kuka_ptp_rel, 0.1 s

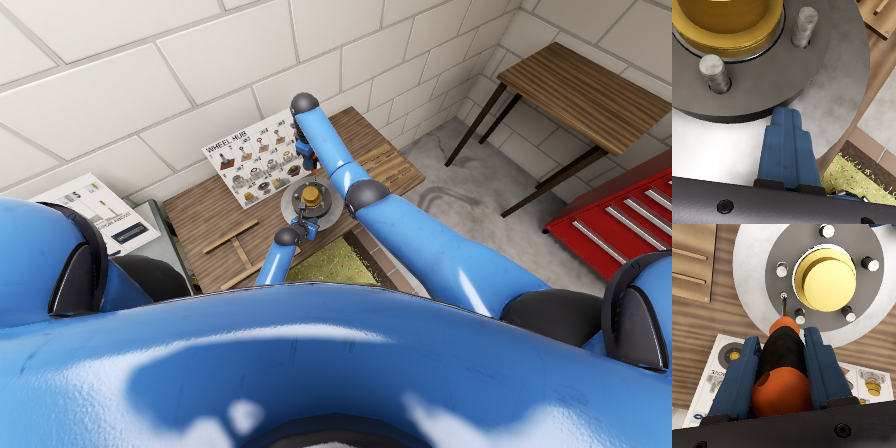R joints -33 52 46 0 -98 -32, 604 129 269, 1 0 -100, -91 42 -1, 33. L joints -10 -19 105 10 -46 166, 447 120 99, 62 -24 -75, -35 -94 1, 0. Torso joints 823. Base. Camera 87 4 917, 40 3 -92, 8 -100 0

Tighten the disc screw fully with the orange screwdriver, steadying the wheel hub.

R: PTP_REL {A1 -0.07, A2 0.04, A3 -0.08, A4 -0.11, A5 0.03, A6 11.62}
R: GRIP(0.0)
L: GRIP(0.2)
